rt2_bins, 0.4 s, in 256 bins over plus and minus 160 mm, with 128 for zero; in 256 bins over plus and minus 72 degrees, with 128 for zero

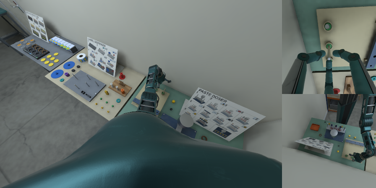R 587 -229 100, -1 0 -100, -32 95 0, 24, tips 0 -20 152, 18 10 152, -18 10 152. Base. Camera 95 -8 842, 49 -6 -87, -12 -99 0

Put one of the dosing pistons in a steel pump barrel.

0 127 129 107 128 128 128 242 128 131 127 125 126 127 132 126 127 128 128 128
